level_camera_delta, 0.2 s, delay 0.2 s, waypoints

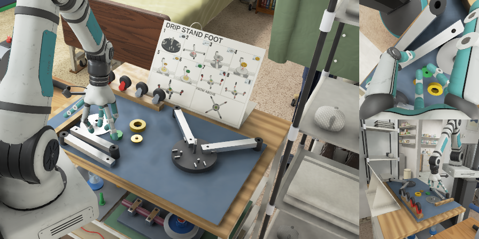R -226 823 981, -5 96 -26, 60 24 77, 38, tips 0 -27 147, 113 -37 129, 15 22 146, -15 22 147, -113 -37 129. Base. Camera 908, 3 62 78, 100 -5 0

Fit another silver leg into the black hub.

R503514490500500499500t500500500i500500500m500500500r500499499l501500500 B500500500
